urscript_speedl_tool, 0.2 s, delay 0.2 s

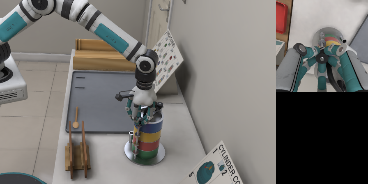R 81 777 1041, -1 100 0, 48 0 88, 25, tips 0 -20 147, 20 -6 147, 12 17 147, -12 16 147, -19 -6 148. Base. Camera 997, 5 53 85, 100 -9 0

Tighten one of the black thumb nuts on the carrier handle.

speedl(in_tool([0.000, 0.000, 0.000, 0.00, 0.00, 0.00]), a=5)
rq_move(246)
set_thumb([0.000, 0.075, -0.050])
set_index([-0.100, 0.032, -0.078])
set_middle([-0.058, -0.083, -0.079])
set_ring([0.067, -0.085, -0.082])
set_little([0.100, 0.034, -0.082])
set_base([0.000, 0.000, 0.00])
